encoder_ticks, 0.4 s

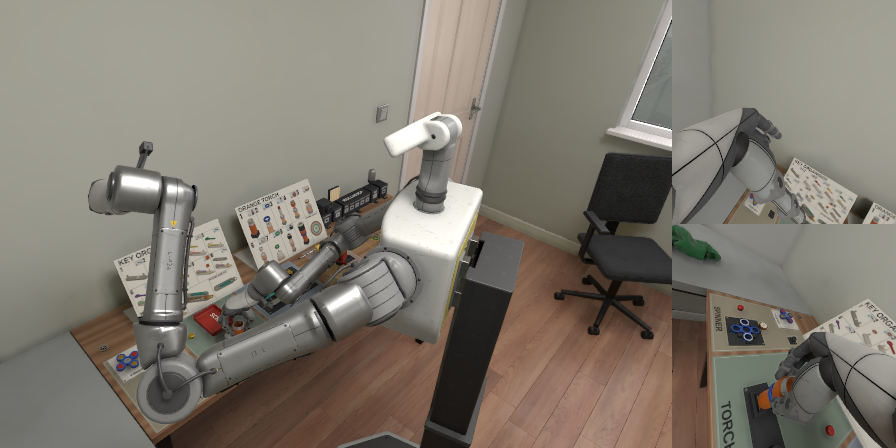R joints 43 22 -76 99 13 -65 63, 559 64 97, 0 1 -100, 88 47 0, 28, tips 15 28 134, 26 67 134, 8 77 136, -11 46 60. L joints 48 57 1 122 67 -90 91, 642 280 648, 27 -74 -62, -92 -38 5, 73, tips 9 10 133, 17 -112 134, 6 -47 81, -10 -43 72. Torso joints 886. Base. Camera -113 878 1152, 34 -77 -53, -90 -43 5
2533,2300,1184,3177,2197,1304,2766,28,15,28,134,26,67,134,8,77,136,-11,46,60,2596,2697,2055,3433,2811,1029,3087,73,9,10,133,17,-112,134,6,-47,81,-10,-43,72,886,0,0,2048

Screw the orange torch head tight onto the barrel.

2534,2300,1185,3176,2199,1304,2765,29,15,27,134,25,68,134,8,77,136,-11,46,60,2572,2689,2045,3444,2789,1039,3088,54,11,-3,134,16,-96,135,6,-47,81,-10,-43,72,886,0,0,2048
